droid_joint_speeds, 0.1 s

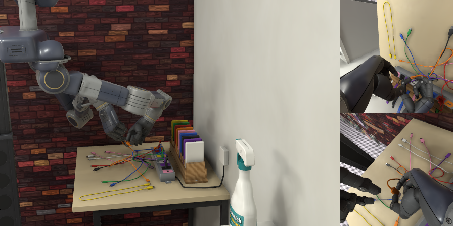R joints 1 70 -91 48 103 -99 -37, 391 -26 116, -51 -58 -64, -29 81 -50, 5, tips 18 33 106, 18 60 108, 6 45 62, -10 43 56, -22 42 51. L joints -1 31 -67 115 9 -102 -61, 363 -45 181, 77 22 -60, 27 74 62, 17, tips 15 -24 124, 16 -69 125, 6 -44 74, -10 -41 66, -21 -39 59. Torso joints 644. Base. Camera -71 -1752 739, 34 91 -26, 94 -35 -1

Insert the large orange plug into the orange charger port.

[-0.52, 0.08, -0.06, -0.56, 0.12, -0.47, -1.05, 1.00, 0.000, 0.000, 0.000, 0.000, 0.000, 0.000, 0.000, 0.000, 0.000, 0.000, 0.000, 0.000, 0.000, 0.000, 0.000, -0.01, 0.01, 0.01, 0.00, 0.01, -0.01, 0.00, 0.82, 0.000, 0.000, 0.000, 0.000, 0.000, 0.000, 0.000, 0.000, 0.000, 0.000, 0.000, 0.000, 0.000, 0.000, 0.000, -0.003, 0.000, 0.000, 0.00]
